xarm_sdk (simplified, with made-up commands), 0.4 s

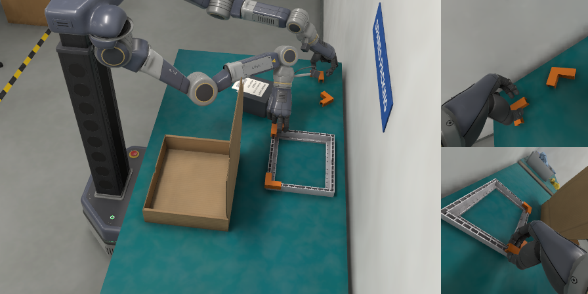R 592 -120 47, 0 0 -100, -1 -100 0, 14, tips 15 31 124, 24 60 125, 6 60 125, -10 43 56, -22 42 51. L 721 201 40, 0 0 -100, -100 -7 0, 31, tips 15 -24 124, 24 -70 125, 6 -70 125, -10 -40 66, -21 -39 60. Base. Camera 567 -1396 1295, -10 67 -73, 99 14 0
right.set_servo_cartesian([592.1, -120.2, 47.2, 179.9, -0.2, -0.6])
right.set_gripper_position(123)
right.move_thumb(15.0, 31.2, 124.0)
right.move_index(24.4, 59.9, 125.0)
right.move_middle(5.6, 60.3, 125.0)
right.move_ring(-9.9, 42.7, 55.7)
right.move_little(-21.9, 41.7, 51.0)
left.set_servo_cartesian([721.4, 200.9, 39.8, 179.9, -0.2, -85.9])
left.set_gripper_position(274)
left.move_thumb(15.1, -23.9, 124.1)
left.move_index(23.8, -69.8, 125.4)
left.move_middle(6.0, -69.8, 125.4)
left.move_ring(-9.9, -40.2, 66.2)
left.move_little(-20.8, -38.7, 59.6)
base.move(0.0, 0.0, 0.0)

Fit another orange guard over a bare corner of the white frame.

right.set_servo_cartesian([593.2, -118.5, 45.0, 179.9, -0.2, -0.5])
right.set_gripper_position(2)
right.move_thumb(16.9, 47.2, 119.0)
right.move_index(23.3, 52.2, 122.4)
right.move_middle(5.1, 51.5, 121.2)
right.move_ring(-10.0, 42.9, 55.5)
right.move_little(-21.5, 41.7, 51.1)
left.set_servo_cartesian([721.9, 201.1, 16.6, 180.0, -0.2, -85.9])
left.set_gripper_position(272)
left.move_thumb(15.2, -24.3, 124.2)
left.move_index(23.8, -70.0, 125.5)
left.move_middle(6.8, -69.8, 125.2)
left.move_ring(-10.0, -40.1, 66.8)
left.move_little(-20.5, -38.7, 59.7)
